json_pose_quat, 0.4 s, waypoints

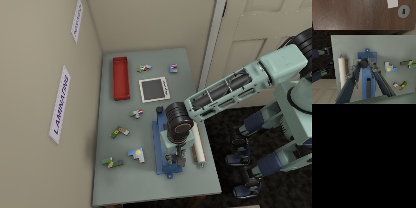R 587 194 139, -1 1 -100, 95 30 0, 28. Base. Camera 654 500 925, -1 -58 -82, -100 5 -2
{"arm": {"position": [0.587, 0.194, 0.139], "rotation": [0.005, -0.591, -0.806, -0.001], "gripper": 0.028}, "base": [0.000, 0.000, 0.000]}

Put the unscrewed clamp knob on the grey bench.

{"arm": {"position": [0.587, 0.194, 0.140], "rotation": [-0.001, -0.184, -0.983, -0.004], "gripper": 0.016}}
